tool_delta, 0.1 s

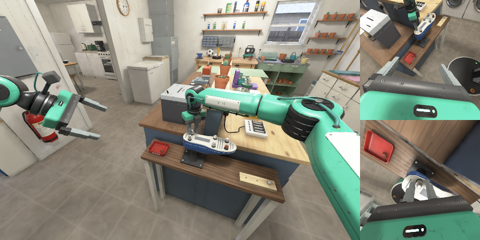R 67 428 533, 0 100 1, 91 0 41, 29. L -274 245 359, 68 65 34, 16 32 -93, 110. Base. Camera 618, 0 55 83, 100 0 0

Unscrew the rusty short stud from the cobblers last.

R500499494500500500500 L500500500 B500500500
